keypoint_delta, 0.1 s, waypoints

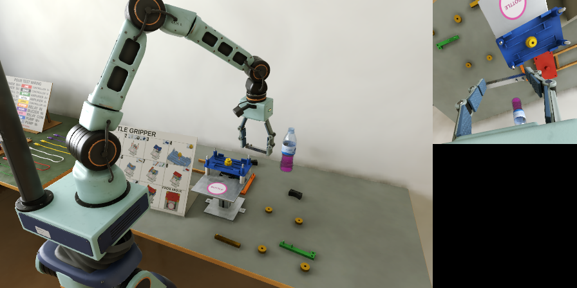R 142 481 909, 7 99 8, -81 1 58, 91. Base. Camera 743, 0 46 89, 100 0 0

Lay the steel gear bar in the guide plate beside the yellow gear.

R443500509491501517497499487 B500501500
